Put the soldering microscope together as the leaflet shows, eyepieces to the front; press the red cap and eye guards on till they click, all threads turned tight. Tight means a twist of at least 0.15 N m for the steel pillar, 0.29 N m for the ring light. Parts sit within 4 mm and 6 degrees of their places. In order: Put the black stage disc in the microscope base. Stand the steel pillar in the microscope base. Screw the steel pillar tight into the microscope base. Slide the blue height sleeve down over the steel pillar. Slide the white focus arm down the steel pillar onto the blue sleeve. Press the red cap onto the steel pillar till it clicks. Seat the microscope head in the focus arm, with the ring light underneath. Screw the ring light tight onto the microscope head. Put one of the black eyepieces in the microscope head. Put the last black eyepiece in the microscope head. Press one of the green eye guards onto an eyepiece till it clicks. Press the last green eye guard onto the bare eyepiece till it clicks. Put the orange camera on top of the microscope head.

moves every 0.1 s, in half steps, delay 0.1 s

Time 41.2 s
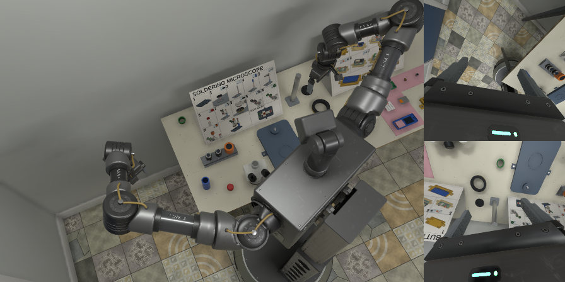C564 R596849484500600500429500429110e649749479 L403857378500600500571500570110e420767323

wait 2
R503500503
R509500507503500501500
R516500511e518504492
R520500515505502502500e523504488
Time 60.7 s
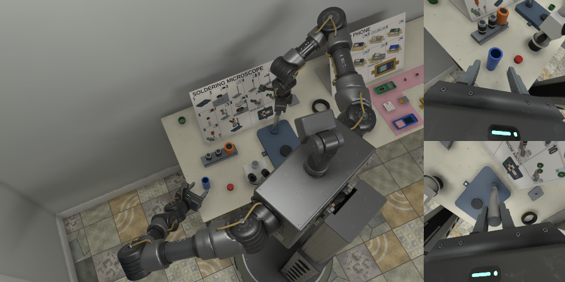C564 R554871464500600500512500599024e597774497 L466901387540562568586500449059e423814297

hold
hold
hold
hold
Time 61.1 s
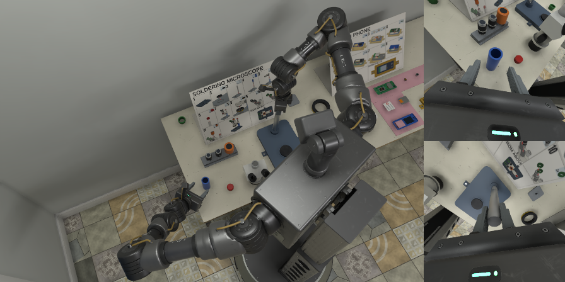C564 R554871464500600500512500599024e597774497 L466901387540562568586499449059e423814297

hold
R500498500500524500500
R500498500500552500500
R500498500500582500500
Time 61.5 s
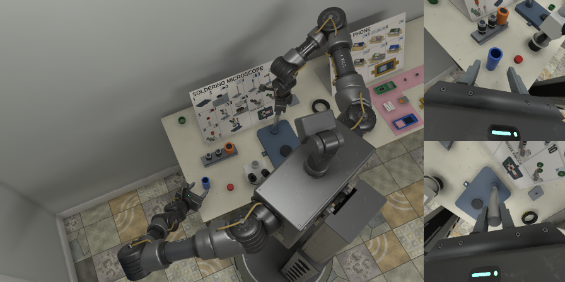C564 R554871464500600500517500599024e597774497 L466901387540562568586499449059e423814297

R500498500500598500500e497498499
R500498500500610500500
R499498498500614500500
R499498498500614500500e497498499
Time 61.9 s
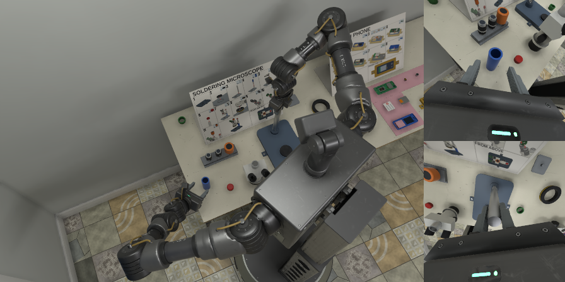C564 R554871464500600500572500570024e597774497 L466901387540562568586500449059e423814297

R499498498500612500500
R499498498500614500500
R499498498500614500500e500500500
R499498498500614500500
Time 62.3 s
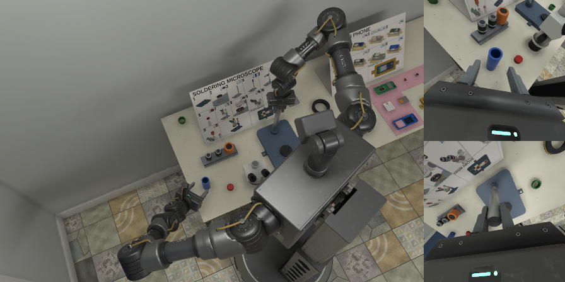C564 R554872464500600500600500499024e596775497 L466901387540562568586499449059e423814296

R499498498500614500500e497494499
R500498500500614500500
R499498498500612500500
R499498498500614500500e503500501
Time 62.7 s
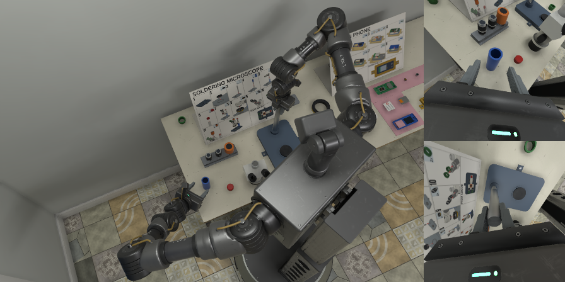C564 R554872464500600500571500429024e596774497 L466901387540562568586500449059e423814297

R500498500500612500500
R500498500500614500500e499496498
R500498500500610500500
R499498498500594500500
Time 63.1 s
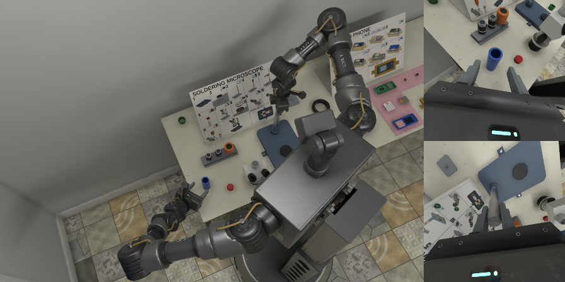C564 R554872464500600500500500400024e597775497 L466901387540562568586500449059e423814297

R500498500501572502500
R500498500501542502500
hold
hold
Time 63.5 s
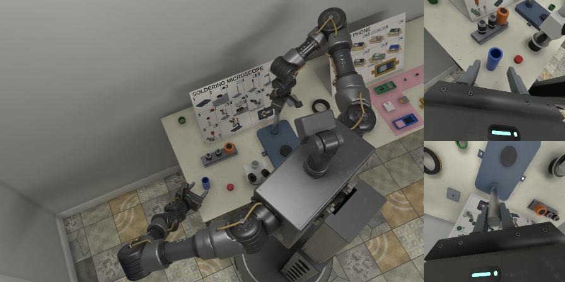C564 R554872464500600500451500413024e597775497 L466901387540562568586499449059e423814296

hold
R500500500500498500512
R500500500500492500500
R500500500501470502500e500494500
R500500500500442500500
